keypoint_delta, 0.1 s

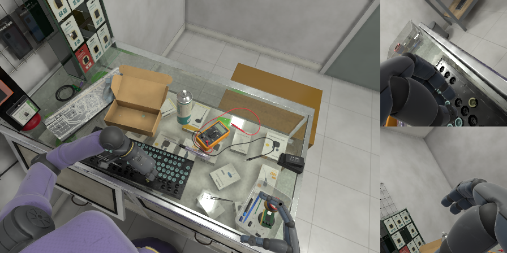R 166 527 72, -86 12 50, 43 -37 83, 83, tips 17 -11 104, 26 92 107, 7 92 107. L -122 784 258, 6 99 10, -86 0 52, 7, tips 17 -29 106, 26 -52 106, 7 -52 106. Camera 855, 4 87 50, 100 -4 0

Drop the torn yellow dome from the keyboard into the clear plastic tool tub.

R500500500500500500500500500 L503516493492499507500500502t500500500i500500500m500500500
